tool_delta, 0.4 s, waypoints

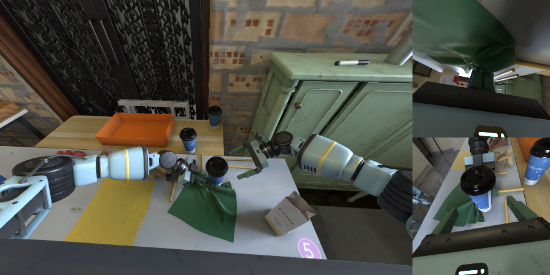R 127 499 336, -86 50 -14, -16 0 99, 110. L -14 592 314, 70 71 -4, 6 0 100, 2. Base. Head 3 45. Camera 630, 0 71 71, 100 0 0

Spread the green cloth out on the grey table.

R467499517500530500500 L500500500500500500499 B500500500
